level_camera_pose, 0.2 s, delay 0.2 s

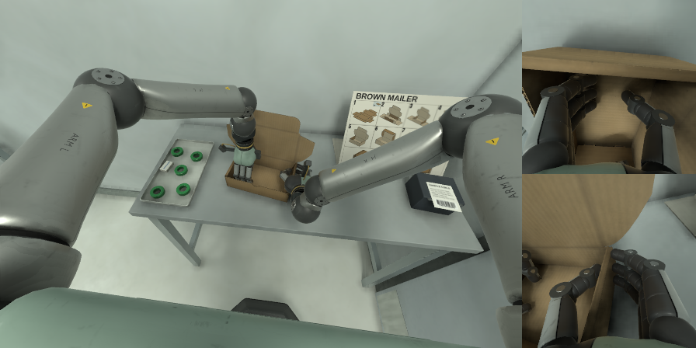R 125 574 474, 2 43 90, 99 13 -9, 11, tips 0 -18 144, 23 11 146, 0 11 146, -23 11 146. L -51 600 487, 1 100 -1, 31 0 95, 36, tips 0 28 145, 23 -26 147, 0 -25 147, -23 -26 147. Base. Camera 620, 0 78 63, 100 0 0
R531643369502543590599513491011t500500500i500500500m500500500r500500500 L487650372501600499531500595036t500500500i500500500m500500500r500500500 B500500500

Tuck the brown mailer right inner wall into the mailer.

R532646369503543590599511492000t500506498i500497499m500495499r500496499 L488654371504600498531500595038t500502501i500485503m500499500
